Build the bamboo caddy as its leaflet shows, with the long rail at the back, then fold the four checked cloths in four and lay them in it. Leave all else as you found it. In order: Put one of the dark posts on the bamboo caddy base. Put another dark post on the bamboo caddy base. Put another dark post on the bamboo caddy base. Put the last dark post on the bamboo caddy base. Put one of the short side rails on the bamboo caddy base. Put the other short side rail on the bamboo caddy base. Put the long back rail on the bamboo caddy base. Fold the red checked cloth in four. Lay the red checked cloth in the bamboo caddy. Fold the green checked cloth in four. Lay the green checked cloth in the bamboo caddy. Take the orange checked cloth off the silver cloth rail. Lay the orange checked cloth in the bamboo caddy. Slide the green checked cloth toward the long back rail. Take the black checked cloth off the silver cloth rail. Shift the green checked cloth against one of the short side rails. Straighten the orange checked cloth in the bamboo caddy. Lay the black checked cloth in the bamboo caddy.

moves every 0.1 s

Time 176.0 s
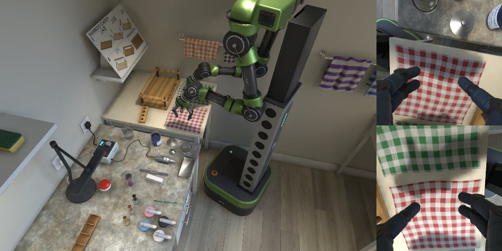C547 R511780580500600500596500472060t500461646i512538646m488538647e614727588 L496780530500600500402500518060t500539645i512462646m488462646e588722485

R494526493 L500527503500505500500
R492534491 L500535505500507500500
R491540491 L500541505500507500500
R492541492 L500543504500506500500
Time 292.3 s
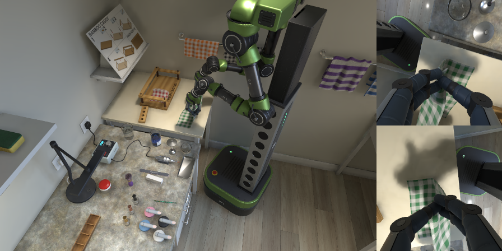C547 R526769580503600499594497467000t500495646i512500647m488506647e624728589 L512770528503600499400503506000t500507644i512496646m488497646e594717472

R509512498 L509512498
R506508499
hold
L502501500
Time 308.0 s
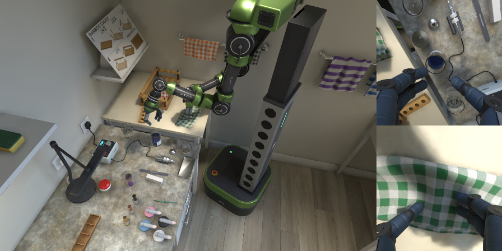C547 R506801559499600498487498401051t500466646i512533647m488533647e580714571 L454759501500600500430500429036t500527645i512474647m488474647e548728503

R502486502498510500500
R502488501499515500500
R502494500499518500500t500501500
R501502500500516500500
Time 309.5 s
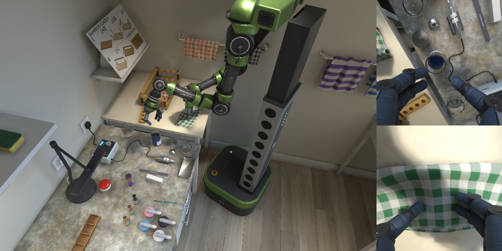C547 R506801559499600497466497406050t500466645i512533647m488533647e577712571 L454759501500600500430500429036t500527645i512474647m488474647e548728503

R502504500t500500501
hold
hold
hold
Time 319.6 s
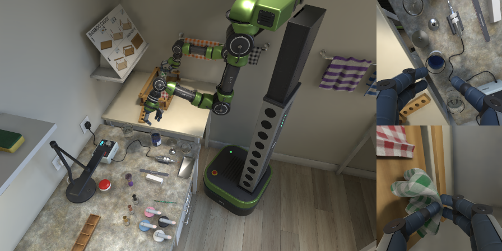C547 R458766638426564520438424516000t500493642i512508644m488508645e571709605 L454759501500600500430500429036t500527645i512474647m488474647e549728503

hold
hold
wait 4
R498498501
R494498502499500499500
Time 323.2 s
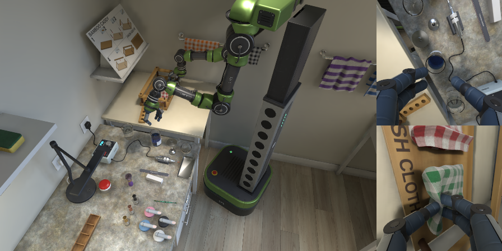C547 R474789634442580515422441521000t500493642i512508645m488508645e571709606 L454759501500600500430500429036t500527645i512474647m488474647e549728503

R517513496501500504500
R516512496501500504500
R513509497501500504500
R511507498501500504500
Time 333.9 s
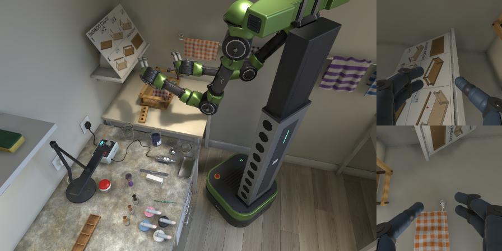C547 R485715594469500595499400500049t500467646i512532647m488532647e587707551 L437715578469500595500600500049t500534645i512468647m488468647e533725500

B465529418
B464529416
B465529417
B465528419
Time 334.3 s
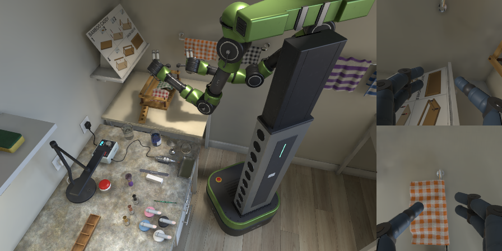C547 R507715603492500600499400500049t500467646i512532647m488532647e596707537 L456715599493500600500600500049t500534645i512468647m488468647e531725501

B467527422
B469525426
B471524432
B474521439
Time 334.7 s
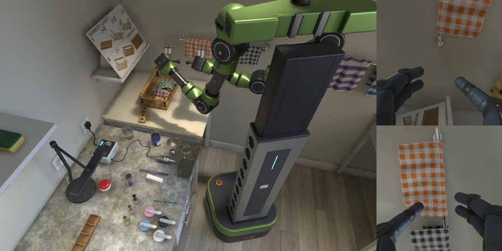C547 R527715606513500599500400500049t500467646i512532647m488532647e600707523 L477715613514500599500600500049t500534645i512468647m488468647e529725502

B477518447
B481514457
B485511467
B490507478
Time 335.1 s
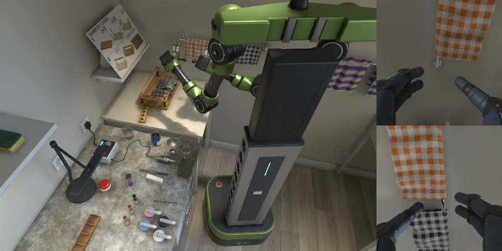C547 R538715606524500597500400500049t500467646i512532647m488532647e601708514 L488715618524500597500600500049t500534645i512468647m488468647e528725502

B495504488
hold
hold
hold
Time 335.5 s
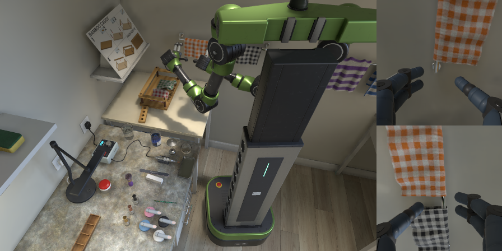C547 R540715607526500597500400501049t500467646i512532647m488532647e601708512 L491715620526500596500600500049t500534645i512468647m488468647e528725502

hold
R501498497
hold
hold
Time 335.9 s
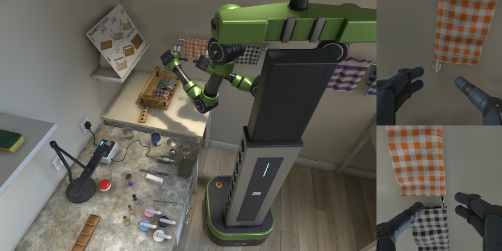C547 R540715606526500597500400500049t500467646i512532647m488532647e601708512 L491715620526500596500600500049t500534645i512468647m488468647e528725502

hold
R502499500 L502499500
R504499504 L504499504
R506498510 L507498509t500499500i500501500m500501500
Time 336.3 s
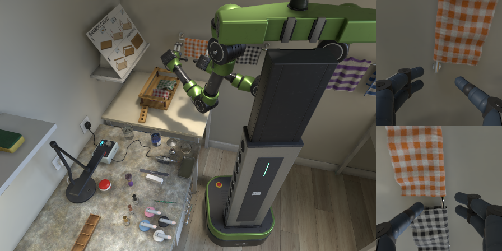C547 R540715607526500597500400500049t500467646i512532647m488532647e601708512 L491715620526500596500600500049t500534645i512468647m488468647e528725502

R509497518 L511497517t500496499i500503499m500503499
R512496525t500501500i500499500m500499500 L514497524t500498500i500502500m500502500
R514496529 L516497528t500496500i500503500m500503500
R515496531 L517497530t500499500i500501500m500501500
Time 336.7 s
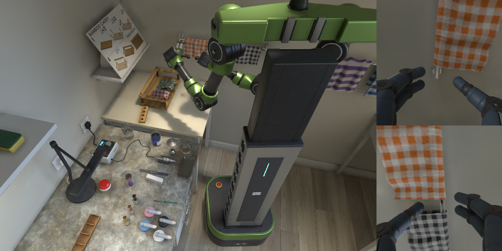C547 R543714613526500597500400500048t500467646i512532647m488532647e602707516 L494714626526500596500600500044t500531645i512470646m488470647e527724506

R515496531500499500500i500499500 L517497530500499500500t500497500i500502500m500503500
R515496531 L516497530t500501500i500501500m500501500
R514497531 L515497531i500500501
R513498532 L513498531i500499500m500499500
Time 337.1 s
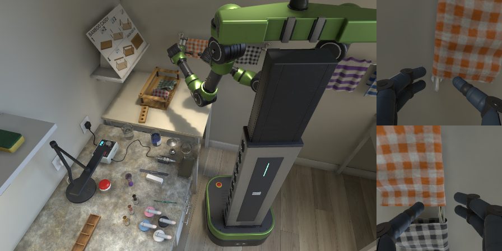C547 R547713625525500597499400501047t500467646i512531647m488532647e603706520 L499714638526500597500600500042t500530645i512471647m488472646e527723511

R511498530 L511498530
R509499528 L509499527
R508499522 L507498522
R506499517 L506498516
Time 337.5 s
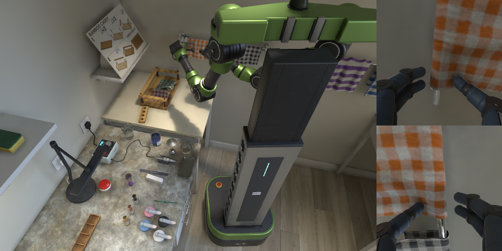C547 R550713634525500597499400500047t500467646i512531647m488532647e603703525 L502714646526500597500600500043t500530645i512470646m488471646e526720517

L505498509
L503498504
hold
hold
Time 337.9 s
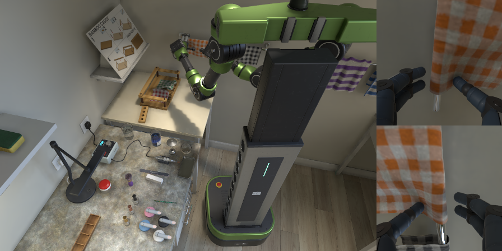C547 R550713635525500597499400500047t500467646i512531647m488532647e603702526 L502714648526500597500600500043t500530645i512470646m488471646e525719519

hold
hold
hold
hold
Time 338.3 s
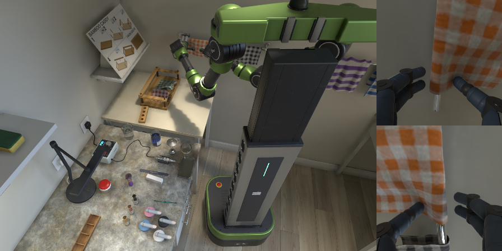C547 R550713636525500597499400501047t500467646i512531647m488532647e603702526 L502714648526500597500600500043t500530645i512470646m488471646e525719519

hold
hold
R501499499
hold
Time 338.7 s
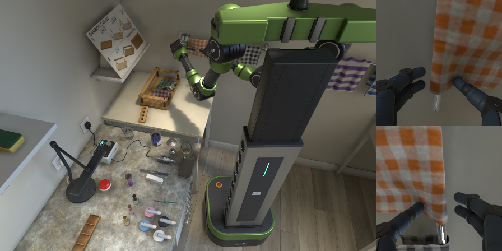C547 R550713636525500597499400501047t500467646i512531647m488532647e603702526 L502714648526500597500600500043t500530645i512470646m488471646e525719519

hold
hold
hold
Rt500505500i500495500m500495500 Lt500496500i500505500m500505500
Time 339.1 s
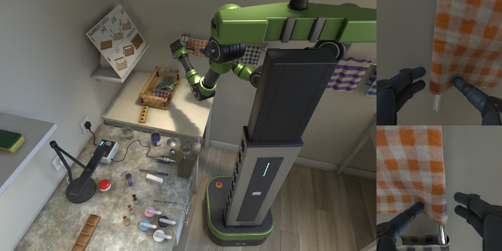C547 R550713636525500597499400501047t500467646i512531647m488531647e603702526 L502714648526500597500600500043t500530645i512470646m488471646e525719519

hold
Rt500505500i500495500m500495500 Lt500496500i500505500m500505500
Rt500505500i500495500m500495500 Lt500496500i500505500m500505500
Rt500505500i500495500m500495500 Lt500496500i500505500m500505500
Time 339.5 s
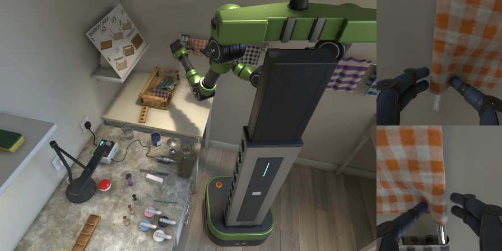C547 R550713636525500597499400501034t500474646i512525647m488525647e603702526 L502714648526500597500600500031t500525645i512477646m488477646e525719519

Rt500505500i500495500m500495500 Lt500496500i500505500m500505500
Rt500505500i500495500m500495500 Lt500496500i500505500m500505500
Rt500505500i500495500m500495500 Lt500496500i500505500m500505500
Rt500505500i500495500m500495500 Lt500496500i500505500m500505500
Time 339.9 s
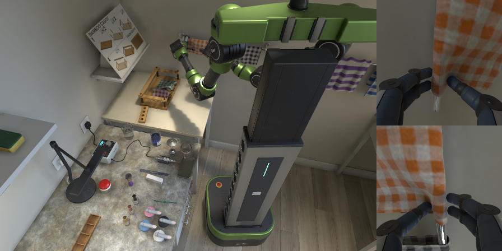C547 R550713636525500597499400501024t500479646i512520647m488520647e603702526 L502714648526500597500600500022t500521645i512482646m488482647e525719519

Rt500505500i500495500m500495500 Lt500496500i500505500m500505500
Rt500505500i500495500m500495500 Lt500496500i500505500m500505500
Rt500505500i500495500m500494500 Lt500496501i500506500m500506500
Rt500506499i500494499m500493499 Lt500496500i500506499m500507499
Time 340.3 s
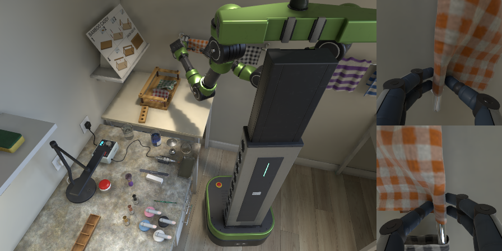C547 R550713635525500597499400500017t500483647i512516648m488517648e603702526 L502713648526500597500600500016t500517646i512485648m488484648e525719519

Rt500502499i500493499m500492499 Lt500494500i500507499m500508499
Ri500493499m500497499 Lt500498500i500505499m500504499
Rt500506498i500495498m500494498 Lt500494498i500507498m500507498
R502500500t500511497i500493497m500492497 Lt500490496i500510496m500511496
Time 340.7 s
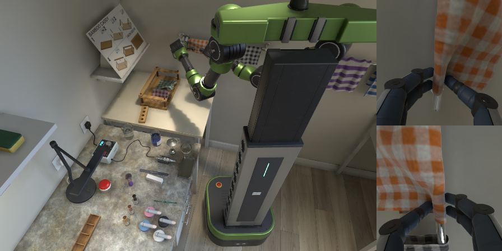C547 R550713635525500597500400500017t500482646i512515648m488516648e603702526 L502714648526500597500600500015t500516646i512485648m488485649e525719519

Rt500514495i500490496m500489496 Lt500487495i500513495m500513495
hold
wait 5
R501499499501500501500 L501500498500500501500
R501499497 L501501497
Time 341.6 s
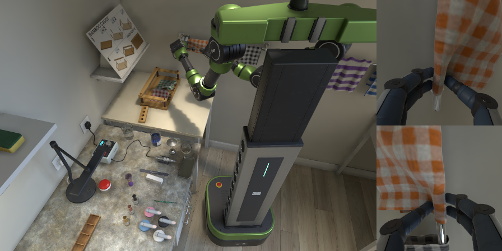C547 R550713635525500597500400500016t500483646i512515648m488516648e603702526 L502714648526500597500600500014t500516646i512485648m488485648e525719520

L500501496
R501499496 L500501495
R500499496
R500499495 L500500494
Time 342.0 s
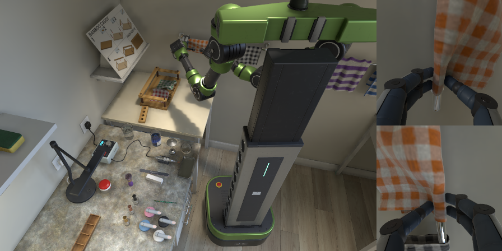C547 R550713635525500597500400500016t500483646i512515648m488516648e603702526 L502714648526500597500600500014t500516646i512485648m488485648e525719519

R500499495 L500500493
R500499494
R500499494 L500500492
R500499493
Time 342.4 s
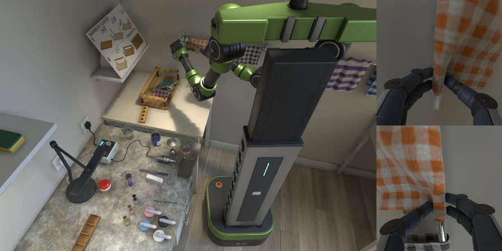C547 R550713635526500597500400500016t500483646i512515648m488516648e603703526 L502714648526500597500600500014t500516646i512485648m488485648e526720519

R500499493 L499500492i500513495
L499500492
R500499495
R500499497 L499501495
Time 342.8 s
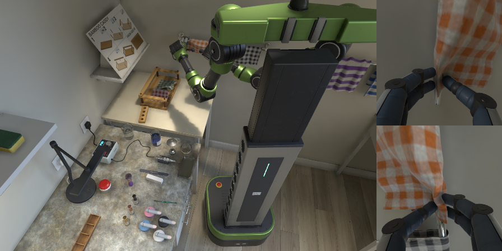C547 R549713632525500597500400500002t500491643i512509646m488510646e603703525 L501713644526500597500600500006t500511645i512488647m488489647e526720517

R501499500 L501501498t500493497i500509497m500509497
R502500501m500495498 Li500507498
R502500500 L502501500t500497499i500506498m500506498
R501500499 Lt500496499i500507498
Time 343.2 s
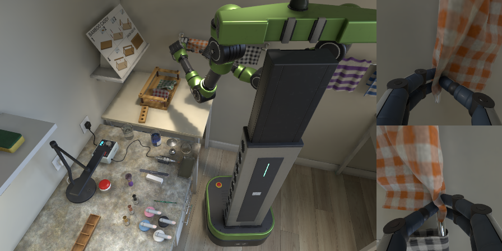C547 R549713632525500597500400500001t500491643i512509645m488509645e603703524 L501713644526500597500600500000t500508643i512491646m488492646e526720517

R501500498 L501501499
R501500498 L501501499
R501500497 L501501499m500507498
R501499497 L501501499t500496499
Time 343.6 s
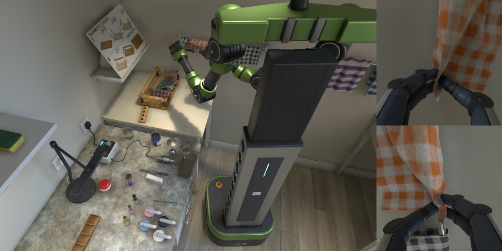C547 R549713631525500597500400499001t500491643i512509645m488509645e603703524 L501714644526500597500600500000t500507643i512492646m488492646e526721517

R500499497 L501500498i500507498
R500499497 L501500498t500496498
R500499497 L501500498t500495498
R501499496 L501499498m500507498
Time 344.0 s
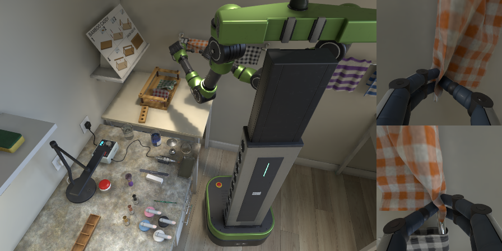C547 R549713631525500597500400500001t500491643i512509645m488509645e603704524 L501714643526500597500600500000t500507643i512493646m488493646e526721516

R501499496 L501498497
R501499496 L501498497
Rt500505498 Li500507497m500506497
hold
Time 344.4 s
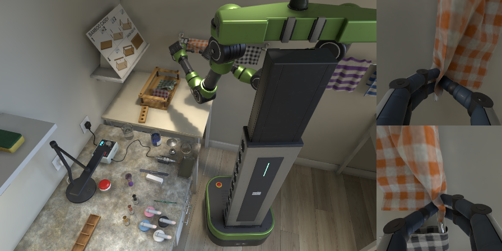C547 R549713630525500597500400500000t500491643i512509645m488508645e604704523 L501714643526500597500600500000t500507644i512493646m488494646e526721516

hold
hold
hold
hold
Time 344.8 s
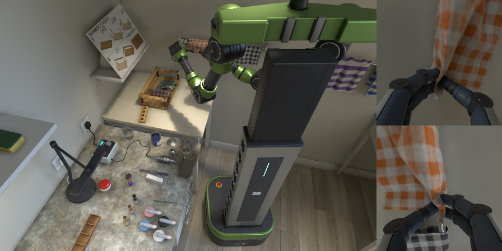C547 R549713630525500597500400500000t500491643i512509645m488508645e603704523 L501714643526500597500600500000t500507644i512493646m488494646e526721516

hold
hold
hold
hold
hold
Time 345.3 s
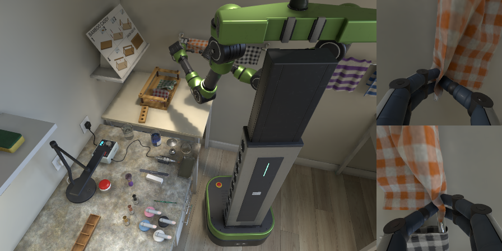C547 R549713630525500597500400500000t500491643i512509645m488508645e603704523 L501714643526500597500600500000t500507644i512493646m488494646e526721515

hold
hold
R500499495t500507497i500494498m500495498 L500498494t500492497i500508497m500507497
R499498490499500501500t500508497m500494498 L499497490t500491496i500509496m500508496
R497497484 L497496484499499501500
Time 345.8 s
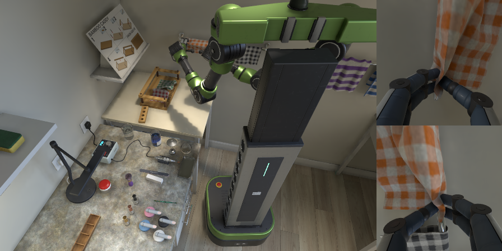C547 R549713629525500597500400500000t500491643i512509646m488508645e603704523 L501714642526500597500600500000t500507644i512493646m488494646e526721515

R496496479498500501500i500493497 L496494480
R496495476498500500500t500508497m500493498 L495493477
R495495475498500500500t500509496 L494493475498500500500
R495496475497500501500 L494495475497500500500
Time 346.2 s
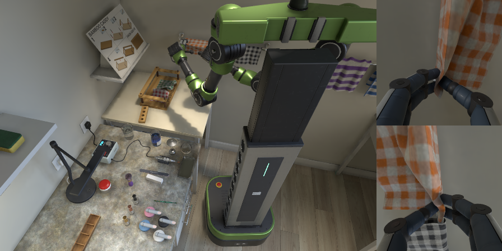C547 R547712623525502597501400502000t500492644i512509646m488508645e604706520 L499712636525502597499600499000t500507644i512493646m488494646e527723511

R495497475496500501500i500492497m500493497 L494496475496500501500
R495499475495500501500 L494497475496500501500
R494499475495500501500 L494499475495500502500
R495500475494500502500 L494500475494500502500
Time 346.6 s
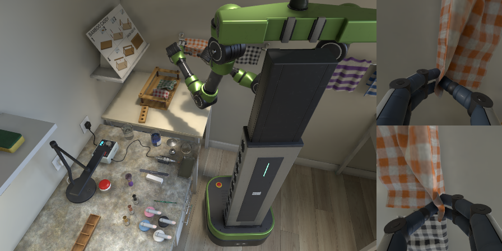C547 R545712615525507597502400507000t500491644i512509646m488508645e603707517 L497712628525506597498600494000t500507644i512493646m488494646e527724508

R495500475493500502500 L493501475493500502500
R495502475493500502500 L494502476493500502500
R495504476492500502500 L493503477492500502500
R495509479491500502500 L495508480491500502500
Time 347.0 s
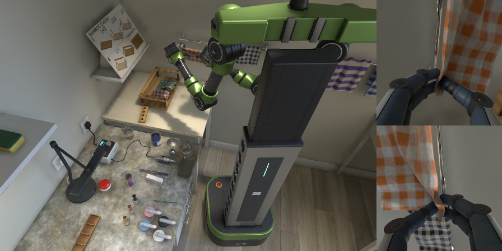C547 R543713608525515596504401514000t500491644i512509646m488508645e603708514 L494713621524514596496599486000t500507644i512493646m488494646e527724506

R496513483490500503500 L496512483490500503500
R497515487490500503500 L497516487490500503500
R499516491490501503500 L498516491490500503500
R499514493492501502500 L498514494492500502500
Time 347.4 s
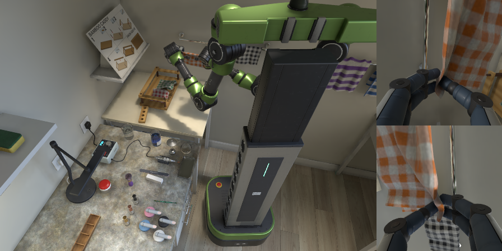C547 R541718604524525594507403524000t500491644i512509646m488508645e602708514 L493718616524525594493597476000t500507644i512493646m488494646e527724505

R500511495494500502500 L499511495493500501500
R500506497496500501500 L500507496496500501500
R501503498
hold
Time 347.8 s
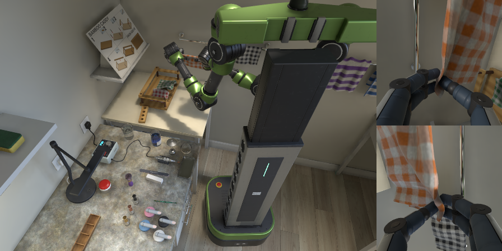C547 R541721603524531592508405530000t500491644i512509646m488508645e602707514 L492721615524530592492595471000t500507644i512493646m488494646e527724506

L501499499
hold
hold
hold
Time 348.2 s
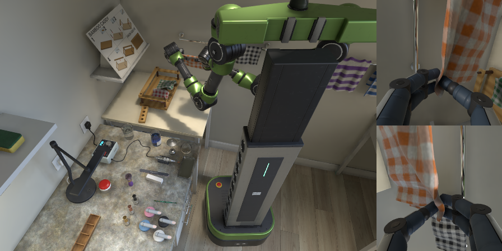C547 R541721603524531592508405530000t500491644i512509646m488508645e602707514 L492721615523531592492595470000t500507644i512493646m488494646e527724506

hold
hold
hold
hold
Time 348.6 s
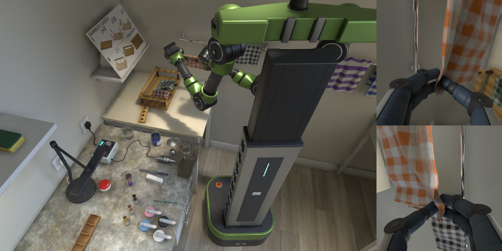C547 R541721603524531592508405530000t500491644i512509646m488508645e602707514 L492721615523531592492595471000t500507644i512493646m488494646e527724506

hold
hold
hold
hold
